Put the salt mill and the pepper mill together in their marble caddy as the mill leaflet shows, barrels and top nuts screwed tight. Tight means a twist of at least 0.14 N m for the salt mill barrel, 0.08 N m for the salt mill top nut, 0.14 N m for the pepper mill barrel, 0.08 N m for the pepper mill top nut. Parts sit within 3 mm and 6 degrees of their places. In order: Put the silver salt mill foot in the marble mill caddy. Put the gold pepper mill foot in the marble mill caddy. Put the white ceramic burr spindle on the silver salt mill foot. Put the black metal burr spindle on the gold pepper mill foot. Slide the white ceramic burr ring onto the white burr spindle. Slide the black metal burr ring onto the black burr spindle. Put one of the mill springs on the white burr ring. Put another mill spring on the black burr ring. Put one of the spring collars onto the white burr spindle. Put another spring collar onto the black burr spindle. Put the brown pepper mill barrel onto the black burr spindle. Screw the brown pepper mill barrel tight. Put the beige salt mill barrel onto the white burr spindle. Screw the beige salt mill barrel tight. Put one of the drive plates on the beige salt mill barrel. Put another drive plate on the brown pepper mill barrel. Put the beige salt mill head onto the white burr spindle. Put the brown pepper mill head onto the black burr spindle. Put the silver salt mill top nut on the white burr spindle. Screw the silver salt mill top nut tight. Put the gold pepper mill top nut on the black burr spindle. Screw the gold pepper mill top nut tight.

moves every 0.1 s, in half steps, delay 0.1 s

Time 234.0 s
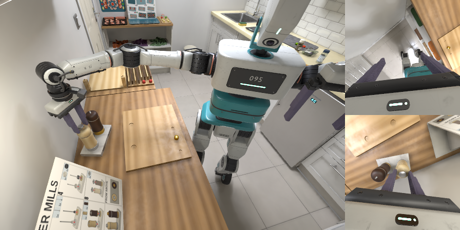C546 R406640360500600500487500401041e456581415 L610589333500600500402500521128e681536353

R500500500500400500500
R500500500500406500472
R500500500500442500500
R500500500500480500500
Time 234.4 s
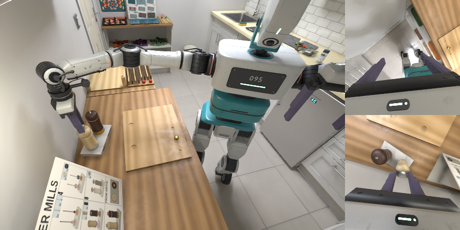C546 R406639360500600500550500413041e456581415 L610589333500600500402500521128e681536353

hold
hold
hold
hold
hold
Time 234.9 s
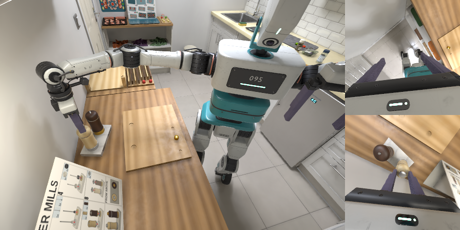C546 R406639360500600500557500418041e456581415 L610589333500600500402500521128e681536353

hold
hold
R500500500500508500500
R498504501500548500500
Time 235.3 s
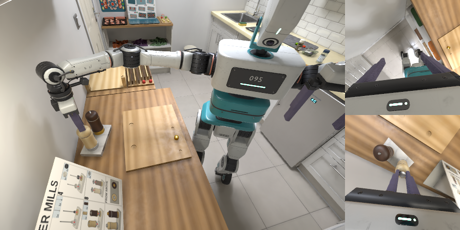C546 R406639360500600500556500417024e456581415 L610589333500600500402500521128e681536353

R498508501500592500500
R498510501500614500500e498498501
R498510501500618500500e498496501
R498510501500620500500e498500501
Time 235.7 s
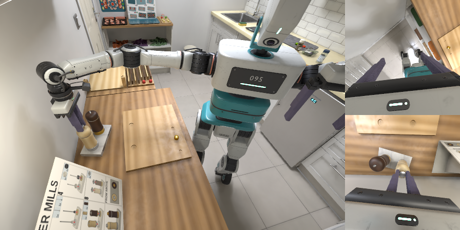C546 R406640360500600500503500400024e456581415 L611589333500600500402500521128e681536353

R496508502500620500500
R496510502500618500500
R496510502500618500500
R498510501500620500500
